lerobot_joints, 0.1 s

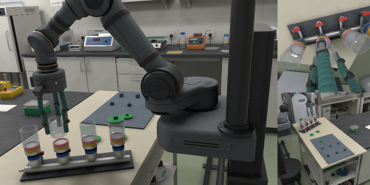R joints -60 60 28 98 -17 63 18, 516 138 178, 0 0 -100, -57 -82 0, 55. Torso joints 769. Base. Camera -38 846 564, 32 -90 -31, -95 -31 -6
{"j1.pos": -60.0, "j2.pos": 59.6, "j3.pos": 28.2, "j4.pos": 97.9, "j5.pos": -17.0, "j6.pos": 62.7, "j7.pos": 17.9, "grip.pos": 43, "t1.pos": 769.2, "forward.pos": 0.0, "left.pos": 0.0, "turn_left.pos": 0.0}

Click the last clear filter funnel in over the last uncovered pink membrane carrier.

{"j1.pos": -60.3, "j2.pos": 60.1, "j3.pos": 29.0, "j4.pos": 98.6, "j5.pos": -16.3, "j6.pos": 60.9, "j7.pos": 18.3, "grip.pos": 37, "t1.pos": 769.3, "forward.pos": 0.0, "left.pos": 0.1, "turn_left.pos": 0.0}
